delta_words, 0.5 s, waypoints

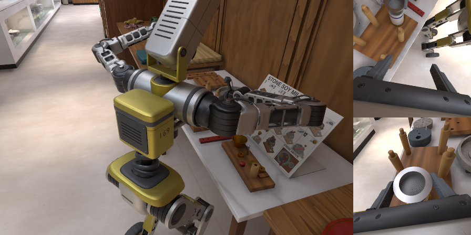R 183 560 1023, -48 54 68, 81 0 58, 81. L -45 434 1150, 30 87 -40, -80 0 -60, 87. Base. Camera 697, 0 54 84, 100 -1 0

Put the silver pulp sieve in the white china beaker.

R right 1 down 16 close 10 L right 0 B500500500
